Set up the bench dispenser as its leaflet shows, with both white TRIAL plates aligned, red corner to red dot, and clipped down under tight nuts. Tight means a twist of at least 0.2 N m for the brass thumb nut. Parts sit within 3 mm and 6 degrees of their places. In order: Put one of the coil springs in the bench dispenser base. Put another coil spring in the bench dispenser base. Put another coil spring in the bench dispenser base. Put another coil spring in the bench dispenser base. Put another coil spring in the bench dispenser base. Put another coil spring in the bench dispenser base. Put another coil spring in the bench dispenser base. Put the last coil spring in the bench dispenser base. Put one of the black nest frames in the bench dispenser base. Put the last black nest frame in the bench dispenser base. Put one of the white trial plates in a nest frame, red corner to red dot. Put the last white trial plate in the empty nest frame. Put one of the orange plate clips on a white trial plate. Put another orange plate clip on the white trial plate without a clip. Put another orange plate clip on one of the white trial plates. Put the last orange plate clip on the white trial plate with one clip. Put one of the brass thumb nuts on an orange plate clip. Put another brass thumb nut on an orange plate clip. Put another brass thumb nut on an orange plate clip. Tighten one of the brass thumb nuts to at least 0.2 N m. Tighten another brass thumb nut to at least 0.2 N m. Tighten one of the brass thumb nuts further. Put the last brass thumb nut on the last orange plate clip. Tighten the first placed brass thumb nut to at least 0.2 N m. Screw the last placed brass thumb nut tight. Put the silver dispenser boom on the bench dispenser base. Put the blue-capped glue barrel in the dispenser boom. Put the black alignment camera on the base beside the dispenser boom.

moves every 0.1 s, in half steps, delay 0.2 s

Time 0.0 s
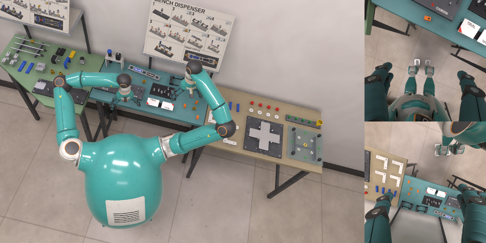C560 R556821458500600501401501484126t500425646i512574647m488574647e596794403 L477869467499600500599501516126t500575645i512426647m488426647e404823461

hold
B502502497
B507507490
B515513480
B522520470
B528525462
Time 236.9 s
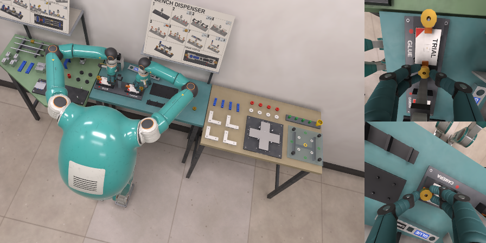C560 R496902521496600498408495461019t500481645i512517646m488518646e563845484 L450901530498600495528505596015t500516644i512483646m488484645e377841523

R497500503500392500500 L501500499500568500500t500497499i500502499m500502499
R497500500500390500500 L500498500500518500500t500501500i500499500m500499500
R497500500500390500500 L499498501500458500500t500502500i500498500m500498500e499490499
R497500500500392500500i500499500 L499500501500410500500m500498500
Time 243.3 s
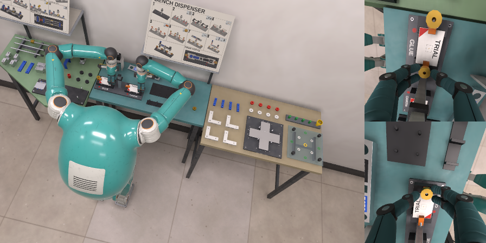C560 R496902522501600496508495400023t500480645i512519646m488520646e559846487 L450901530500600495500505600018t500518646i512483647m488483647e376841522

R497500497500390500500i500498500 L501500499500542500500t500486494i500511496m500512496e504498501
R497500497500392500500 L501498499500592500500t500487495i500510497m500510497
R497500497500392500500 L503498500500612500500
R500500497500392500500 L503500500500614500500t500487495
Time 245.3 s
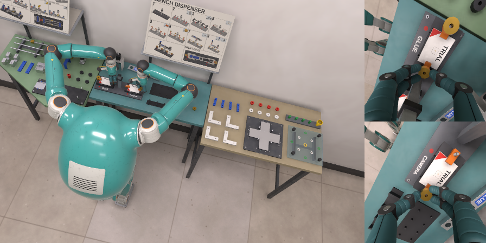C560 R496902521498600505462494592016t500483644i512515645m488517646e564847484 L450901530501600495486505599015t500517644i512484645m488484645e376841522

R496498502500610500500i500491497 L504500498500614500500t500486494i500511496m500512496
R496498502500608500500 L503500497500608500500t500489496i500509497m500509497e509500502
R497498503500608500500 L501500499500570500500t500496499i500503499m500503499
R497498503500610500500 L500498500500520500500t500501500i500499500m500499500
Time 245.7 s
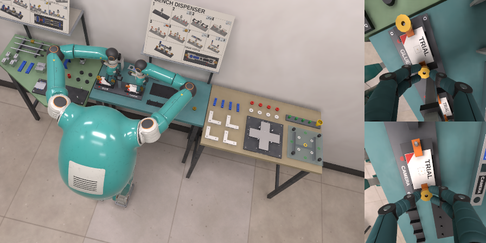C560 R495902521502600505542494591015t500484644i512515645m488517646e561846486 L450901530496600496565506575015t500516644i512484646m488484646e379843523

R497498503500610500500t500513495i500492497 L500500500501458499500t500502500i500498500m500498500
R497498503501610499500e492496506 L499500501501408499500i500498500m500498500
R499498501501608499500 L497500503500388500500
R500498503500608500500t500512495m500489496 L496500502499384501500t500502501i500499501m500502501e490490496
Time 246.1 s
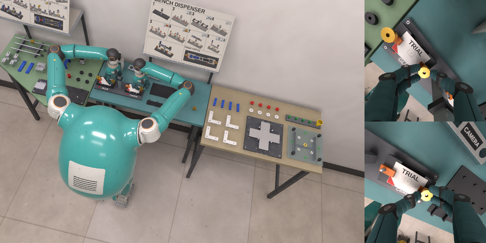C560 R495902521505600502595495530015t500484644i512515645m488518646e559847487 L450901530496600497577505564019t500518645i512482646m488482646e379842523

R500498503500610500500 L496500499499386501500t500493498i500506499m500506499
R500498503500610500500 L497498500500394500500t500483493i500513495m500513495
R500498503500608500500t500511496 L497500500500432500500t500475488i500519492m500518492
R500498500500608500500e507494495 L499500499500482500500t500480491i500515494m500516493
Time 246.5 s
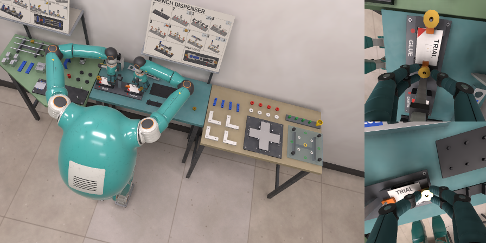C560 R495902522505600498587495450015t500484644i512516646m488518646e558846488 L450901530499600495502505600019t500519645i512482646m488483646e377841522

R500498500500610500500 L499500499500542500500t500482493i500513496m500514495
R500498500500610500500m500490497 L501502499500590500500t500484493m500513495
R500498500500608500500 L501502499500612500500t500486494i500512496m500512496
R500498500500608500500 L501502499500616500500t500487494i500511496m500511496e513502503
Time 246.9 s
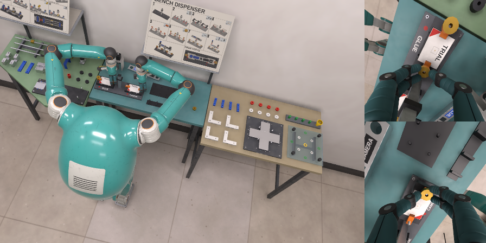C560 R496902522501600495512495401015t500484645i512516646m488518646e560846487 L450901531500600495495505600014t500515644i512484646m488485645e377841522

R500498500500610500500t500510496i500492497m500491497 L501502499500616500500t500488495i500510497m500510497
R499498499501610501500t500509496m500492497 L501502499500608500500t500491497i500507498m500507498
R499498499501608501500 L501502499500568500500t500497499i500503499m500503499
R499498499500602500500t500507497i500495498m500494498e509490492 L500502500500520500500t500501500i500499500m500499500
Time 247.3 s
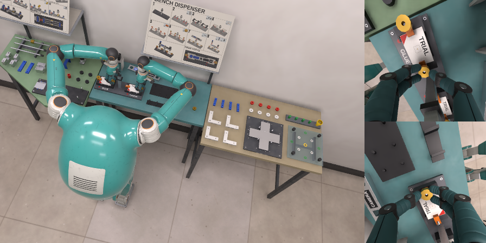C560 R497902522498600496443495418016t500484645i512516646m488517646e561845485 L450901530496600496566505575014t500516644i512484646m488485646e379842523

R499498499500566500500t500503499i500498500m500498500 L499502501500458500500t500502500i500498500m500498500
R499498501500518500500t500500499i500501500m500501500 L497502503500408500500t500502500i500498500m500498500
R497498503500460500500t500499500i500503500m500503500 L496500502500388500500e490490496
R497500503500414500500t500498500i500503500m500503500 L496500502500386500500t500501500
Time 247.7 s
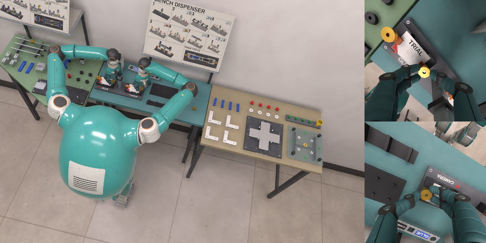C560 R497902521495600499404495473017t500482645i512516646m488517646e563844484 L450901530495600497577506564018t500518645i512482646m488483646e379842523

R497500503500394500500i500502500m500502500 L497500500500386500500t500493498i500506498m500506498
R497500503500390500500 L497500500500392500500t500484494i500513496m500513496
R499500501500390500500 L497498500500432500500t500476489i500519493m500519493
R499502501500390500500e492498506 L499500499500482500500t500479490i500516494m500517493
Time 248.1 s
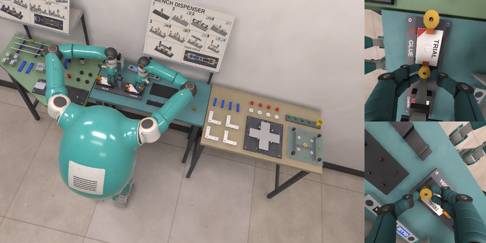C560 R496902522497600497430496428022t500480645i512519646m488520646e562845485 L450901530499600495502505600019t500519645i512482646m488483646e377841522

R499502501500392500500 L501500499500542500500t500481491i500514495m500516494
R496500499500392500500 L503500500500592500500t500483493i500512496m500514495e513500503
R496500499500390500500 L503500500500612500500t500485493i500511496m500512495
R497500497500390500500 L504500498500614500500t500486494i500511496m500512496
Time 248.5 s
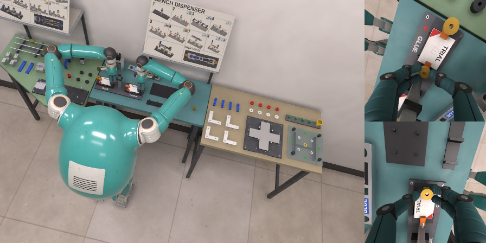C560 R496902522501600495506495400023t500480645i512520646m488520646e560845487 L450901530500600495486505599014t500516644i512485645m488485646e376841522

R499500499500392500500 L504500498500614500500t500487495i500510497m500511497
R499500499500392500500i500499499 L503500497500608500500t500490496i500507497m500508497
R498500496500392500500 L501500499500568500500t500497499i500503499m500503499
R500500497500392500500e501492499 L500500500500518500500t500501500i500499500m500499500
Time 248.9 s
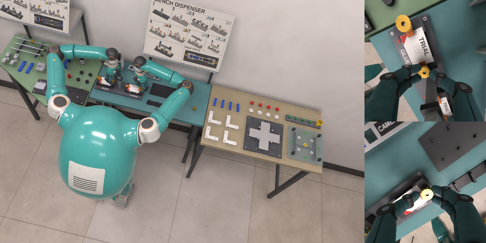C560 R495902522504600497578495437023t500480645i512520646m488520646e558846488 L450901530496600496566506575015t500516644i512484646m488485646e379842523

R500500497500392500500 L500500500500458500500t500502500i500498500m500498500e496494499
R500500497500392500500 L499500501500410500500
R501500499499392501500 L497500503500388500500
R501500499499392501500 L496500502500384500500t500502501i500499501
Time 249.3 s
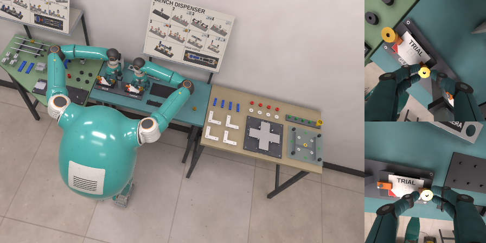C560 R495902521506600502597494524023t500480645i512519645m488520646e559846487 L450901530496600496570506571019t500519645i512482646m488483646e379842523

R503500497500390500500 L497500500500386500500t500493498i500505499m500506498e486490495
R503500497500390500500 L497500500500394500500t500484494i500512496m500513496
R503500497500392500500t500499500i500501501e509498492 L497500500500432500500t500477489i500518493m500518493
R503500500500392500500t500503500i500499501m500497500 L499500499500480500500t500481491i500515494m500516494
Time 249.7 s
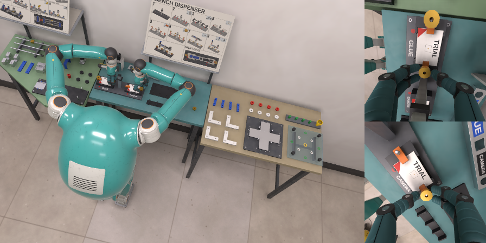C560 R495902521503600505547494588023t500480645i512519645m488520646e561847485 L450901530500600495492505600017t500518645i512483646m488484646e376841522

R503500500500390500500i500498501m500496500 L501500499500542500500t500483493i500514495
R503500500500398500500i500497500m500496500 L503502500500592500500t500485494i500512496m500514495
R501500501500436500500t500503499m500498500 L503504500500612500500t500490496i500508497m500510496
R500500503500482500500t500511496i500493498m500492497 L503508500500616500500t500494498m500507498e517504505
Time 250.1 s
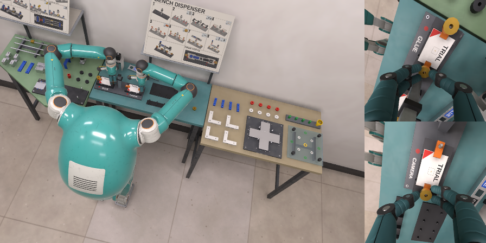C560 R496902521499600506477494597020t500481645i512519646m488519646e563847484 L450900530501600495486505599011t500514643i512486645m488486645e376841522

R499500501500540500500t500517492i500488495m500487495 L503508500500616500500t500496499i500505498m500505498
R497500500500586500500t500511496i500493498m500492497e493490505 L503508500500610500500t500497500i500504499
R496498502500606500500 L503508500499572501500t500501500i500502499m500502499
R496498502500608500500 L500508500499520501500t500507502i500497500m500496500
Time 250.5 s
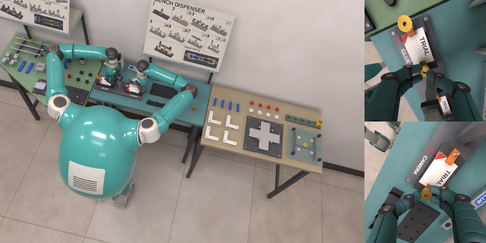C560 R496902521499600506463494593015t500484645i512516646m488517646e563847484 L450900530497600497565505576006t500510642i512487645m488487645e378841523

R496500502500608500500t500511496i500494498m500491497 L500508500500458500500t500511503i500493501m500493501
R497500503500608500500t500512496i500493498m500490497 L499508501500410500500t500513504m500492502
R497498503500610500500 L497506503500390500500t500514505i500493502
R497498503500602500500t500511496 L496508504499392501500t500515505i500497501
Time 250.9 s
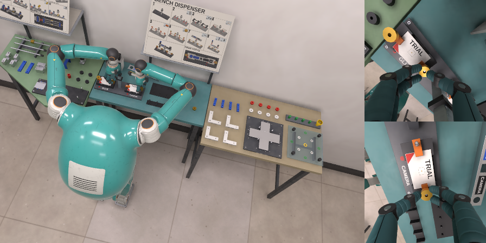C560 R495902521503600505541494591015t500484645i512516646m488517646e561846486 L450900530496600497577505564009t500511642i512484645m488484645e379841523

R499500501500562500500t500509496i500494498m500491497 L499502501500434500500t500506501i500499500m500499500
R500500500500522500500t500506498i500496499m500493498 L500500500500478500500t500499500
Rt500504498i500497499m500495498 Lt500496499
Rt500504499i500498499
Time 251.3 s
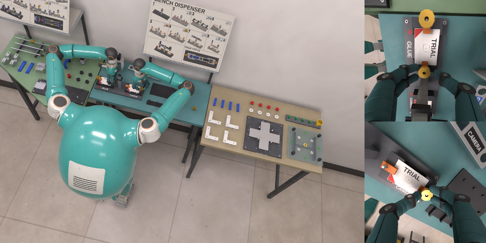C560 R495902521505600503589494545015t500484645i512516646m488517646e559847487 L450901530498600495518505598030t500526647i512479647m488479647e377842523

R500500500500508500500t500503499 L500500500500492500500t500494499i500504500m500504500
R499500501500546500500t500504499e497492503 L497498500500452500500t500494500m500505500e493490496
R497500503500586500500t500505498i500497499 L496498499500416500500t500495500i500504500
R499498501501604499500m500494498 L497500500500436500500t500497499i500502500m500502499
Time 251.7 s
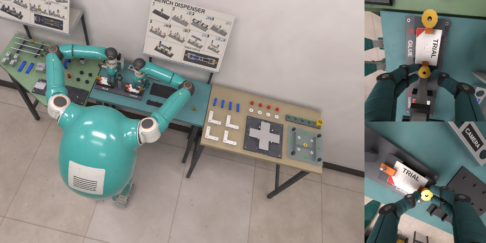C560 R495902521505600502591494541017t500483645i512517646m488518646e559847487 L450901530498600495514505599025t500522646i512479646m488480647e377842523

R500498503500608500500t500505498i500496499m500493498 L500502500500482500500t500492497i500505499m500506498
R500500503500610500500t500506498i500495499m500492498 L500500500500542500500t500488495i500508497m500509497
R500500503500610500500t500507497i500494498m500491497 L503500500500590500500t500490496
R500498503500610500500t500508497i500493498 L504500498500612500500t500490496i500508497
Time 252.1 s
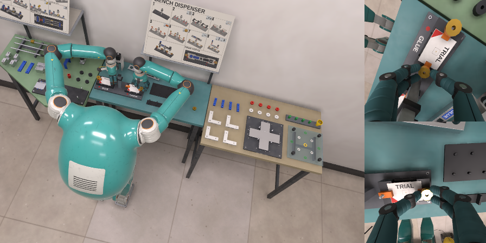C560 R495902522505600499595495470017t500484645i512517646m488518646e558846488 L450901530501600495474505596017t500517645i512483646m488483646e376841522

R501498501500608500500t500507497 L504500498500614500500i500507498e513502503
R500498500501608499500 L503500497500614500500t500491497
R500498500500608500500i500494498 L503500497500606500500t500493498i500505499m500505499
R500500500501610501500t500506498e508492494 L501500499499570499500t500498499i500502499m500502499
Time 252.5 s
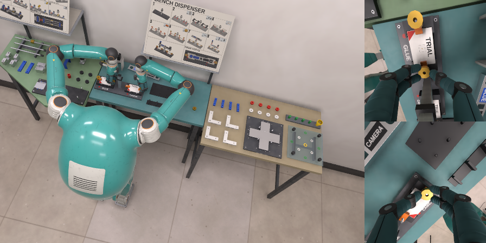C560 R496902522502600495542495409016t500484645i512517646m488518646e559846487 L450901530497600496548505588015t500517645i512484646m488484646e378842523

R500498500500610500500 L501500499500520500500t500501500i500499500m500499500
R500498500500608500500t500507498 L500500500501458499500t500502500i500498500m500498500
R500498500500608500500m500493498 L499500501501410499500t500503500i500497500m500497500e494492498
R499498499501610501500 L496500502500388500500
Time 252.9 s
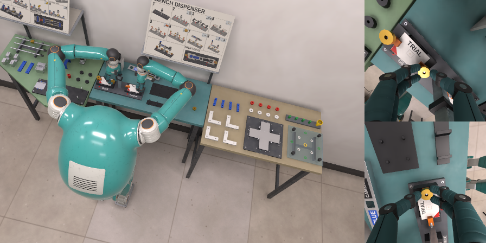C560 R496902522499600495461495408016t500484645i512517646m488517646e561845486 L450901530495600497584506553018t500518645i512483646m488483646e379843523

R499498499501602501500t500505498i500496499m500495499 L496500502500384500500t500500501i500499500m500500501
R499500499500564500500t500502499i500499499m500499499 L496500502499386499500t500492498i500506499m500506499
R499500501500518500500t500499500i500501500m500501500 L496500502499394499500t500483493i500513496m500513495e486492495
R497498503500462500500t500499500i500503500m500503500 L497500500499430501500t500498499i500501500m500502499
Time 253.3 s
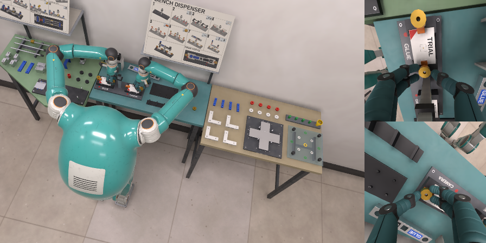C560 R497902521495600499407495464016t500483645i512516646m488517646e563844484 L450901530498600496523505597023t500520645i512480646m488481647e377842523

R497498503500418500500t500498500i500504500m500504500 L499500499500482500500t500492497i500504499m500507498
R497500503500400500500m500502500 L500500500500542500500t500485494i500510496m500512496
R499502501500398500500t500499499e492498506 L501500499500590500500t500483493i500511496
R499502501500398500500t500498500 L504500498500612500500t500485494m500512496
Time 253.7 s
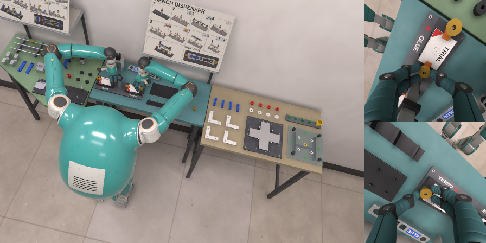C560 R496902522496600498416495445021t500481646i512519646m488519646e562845485 L450901530501600495474505596017t500517645i512483646m488484646e375841522

R499500501500398500500m500501500 L503500497500616500500t500486494i500509497m500510496
R497500500500398500500 L503500497500614500500t500487495i500508498m500509497
R497500500500396500500t500504500i500497500m500497500 L503500497500608500500t500491497i500505498m500507498e509498502
R497500500500396500500m500496500 L501500499500570500500t500497499i500502499m500502499
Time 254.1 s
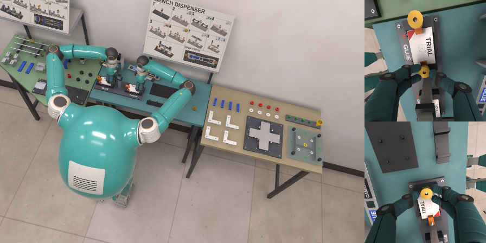C560 R496902522499600495479495402024t500479645i512521646m488520646e560845486 L450901530497600495548505588015t500516645i512484645m488485646e378842523

R499498499500404500500i500496500m500496500 L500500500500518500500t500501500i500499500m500499500
R499500499500438500500t500502499i500499500m500499500 L499500501500458500500t500502500i500498500m500498500
R500500500500484500500t500506497i500495498m500496498 L499500501500408500500t500502500i500498500m500498500
R501500501500538500500t500512495i500491497m500492497e501494499 L499500501500388500500
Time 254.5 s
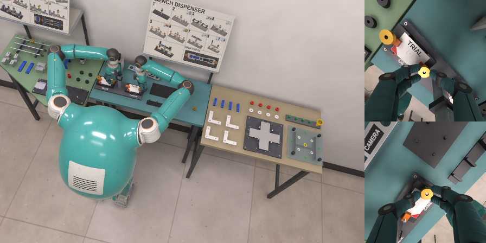C560 R495902522503600496557495418019t500482645i512519647m488518647e558846488 L450901530495600497582506557018t500518645i512482646m488483646e379842523

R503500503500582500500t500507497i500494498m500495498 L496502502500386500500i500503501m500502500
R504500501500600500500t500508497i500493498m500494498 L494500500500386500500t500493498i500504499m500505499
R503500500500604500500 L497500500500392500500t500485494i500510496m500511496
R503500500500604500500t500509497i500492498m500492498 L500500500500430500500t500479491i500514494m500516494e494492498
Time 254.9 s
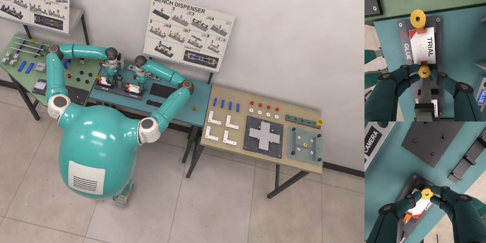C560 R495902522502600495533495406016t500485644i512518646m488517646e559846487 L450901530498600495524505597020t500519645i512481646m488482646e377842523

R501500499500602500500 L500500500500482500500t500483493i500511496m500514495
R503500497500602500500 L503500500500544500500
R503500497500604500500e511490491 L503500500500590500500t500486494i500509497
R501500499500604500500 L504502498500612500500t500487495i500508498m500512496
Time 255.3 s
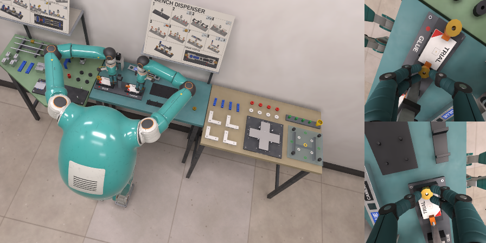C560 R496902522498600496457495410016t500484645i512518646m488516646e561846486 L450901530501600495474505596014t500516644i512485645m488484646e375841522

R500500497500596500500t500507497i500496499m500495498 L504502498500616500500t500488495i500507498m500511496
R500500497500562500500t500503499i500499499m500499499 L504502498500616500500t500489495i500506498m500510496
R499500499500518500500t500499500i500501500m500501500 L504502496500608500500t500492497i500504499m500507498e509500502
R497500503500462500500t500498500i500503500m500502500 L503502497500568500500t500497499i500502499m500503499
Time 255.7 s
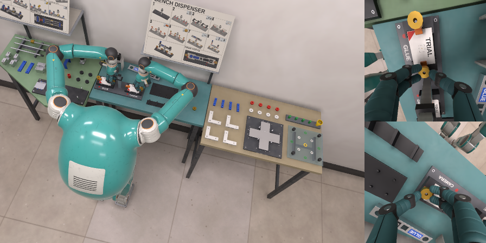C560 R497902522495600499407495464015t500484645i512516646m488516646e563844484 L450901531497600496548505588014t500516644i512485645m488484646e378842523

R497500503500416500500t500498500i500504500m500503500 L501502499500518500500t500501500i500499500m500499500
R497500503500396500500 L500502500500458500500t500502500i500498500m500498500
R499500501500392500500i500501500 L497500500500410500500t500502500i500498500m500498500
R499500501500394500500e486496509 L497500500500388500500
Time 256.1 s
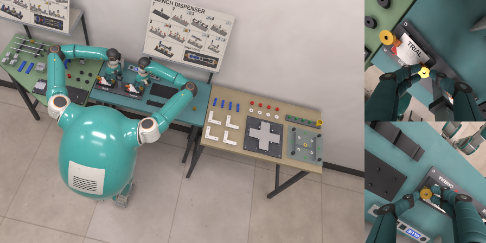C560 R496902522496600498417495445021t500481645i512519646m488518646e563845484 L450901530495600497584506553016t500517645i512484645m488483646e379842523

R496500502500394500500t500499500 L497500500500384500500t500501501i500497501
R496500502500394500500t500498500i500501501 L497500500500384500500t500493498i500504499m500506498
R497500500500394500500 L497500500500392500500t500484494i500511497m500513496e486490495
R499500499500394500500 L497500500500432500500t500477489i500517494m500518493
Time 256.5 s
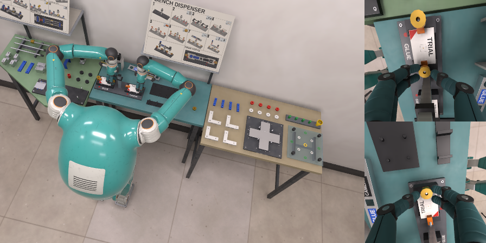C560 R496902522499600495483495402023t500480645i512520646m488520646e560845486 L450901530498600495524505597020t500519645i512482646m488482646e377842523

R499500499500394500500 L499500499500482500500t500480491i500514495m500515494
R497500497500394500500m500501500 L500502500500542500500t500483493i500512496m500513495
R497500497500392500500 L501506501500592500500t500492497i500508497m500509497
R499500499500394500500e500494500 L503506500499614501500t500493498i500507498m500508498
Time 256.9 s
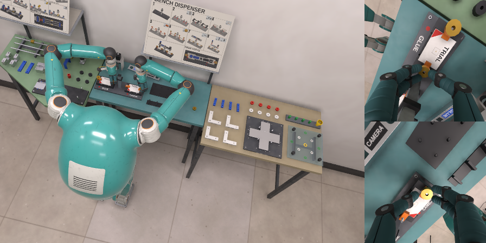C560 R495902522504600497567495426025t500479645i512521647m488520646e558846488 L450900530501600496478504597006t500510642i512487645m488487645e376840522

R499500499500394500500t500499500 L503506500499616501500t500496498i500505498m500506498
R500500497500394500500 L503506500500616500500t500498499i500503499m500504498
R501500499500394500500 L504508498500610500500t500499500i500502499m500503499e509502502
R501500499499394501500 L501506499500572500500t500502501i500499500m500501500
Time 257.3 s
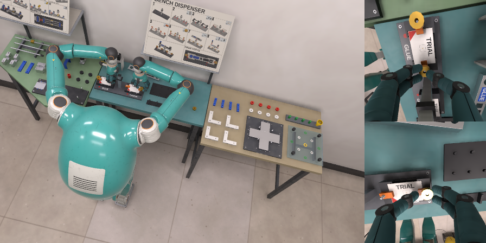C560 R495902521506600500599494488026t500478645i512521647m488521646e558846488 L450900530497600496547505588006t500510642i512487645m488487645e378842523

R503502497499394501500 L501506499500522500500t500508503i500496501m500496501
R503502497500394500500 L500506500500460500500t500511503i500493501m500493501
R501500499500394500500e512496492 L499506501499410501500t500513504i500492502m500492502
R503500500500394500500 L496508504497390500500t500514504i500495501m500494501
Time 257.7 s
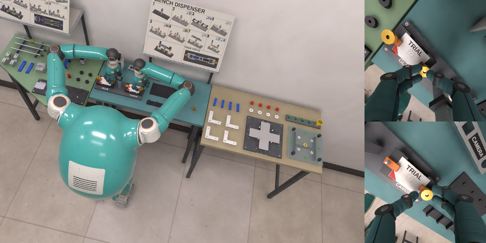C560 R495902521504600504577494563026t500478645i512521647m488521646e560847487 L450900530495600498584505554007t500510642i512486645m488486645e379842523

R504500501500394500500 L496508504499386499500t500504503i500503501m500503501
R503498500500392500500 L497500500500386500500t500496499i500502499m500504499e488488495
R501500499500400500500 L497498500500394500500t500490497i500505498m500506498
R501500499499438501500 L499498501500432500500t500496499i500502500m500503499
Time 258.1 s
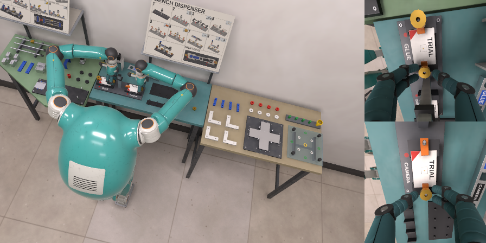C560 R496902521501600506508494600026t500478645i512521647m488521646e562847485 L450901530499600495524505597026t500523646i512480647m488480647e377842523

R501502501 Lt500490496i500508498m500508497
R500500503500498500500 Lt500484494i500512497m500513496
Lt500484493i500512496m500513495
Rt500503500i500496500m500497500 Lt500488496i500509497m500510497
